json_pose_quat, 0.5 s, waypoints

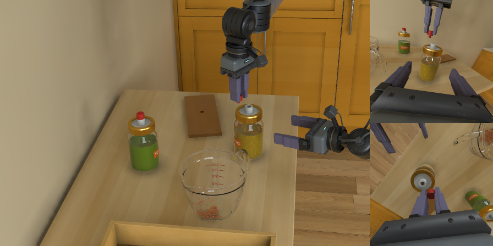R 321 -55 195, 1 0 -100, 94 34 0, 20. L 236 55 115, 49 -86 -10, -87 -50 0, 94. Base. Camera 1065 1208 1003, -36 -78 -52, -89 44 -5
{"right": {"position": [0.321, -0.055, 0.195], "rotation": [0.003, 0.575, 0.818, 0.001], "gripper": 0.020}, "left": {"position": [0.236, 0.055, 0.115], "rotation": [0.337, 0.642, -0.372, 0.580], "gripper": 0.094}, "base": [0.000, 0.000, 0.000]}

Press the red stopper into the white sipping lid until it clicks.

{"right": {"position": [0.295, -0.046, 0.201], "rotation": [0.001, 0.575, 0.818, 0.000], "gripper": 0.000}}
